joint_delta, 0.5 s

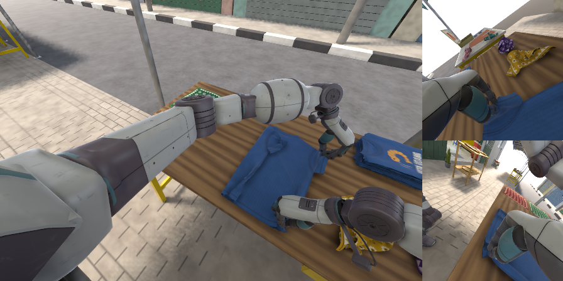R joints 103 58 -107 130 78 -38 -17, 455 -84 836, -1 0 -100, 6 100 0, 0, tips 16 48 153, 26 58 153, 6 65 155. L joints 93 12 -72 66 91 -67 -48, 790 -159 879, 1 0 -100, 7 100 1, 0, tips 23 -53 151, 31 -71 155, 6 -64 152. Torso joints 460. Base. Head 30 48. Camera 195 39 1417, 58 34 -74, 50 -87 0

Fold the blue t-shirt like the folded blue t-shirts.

R507485513512480486540500t508529488i502486494m501489495 L512556526552513466510500t501481492i498517493m501503499 B500500500
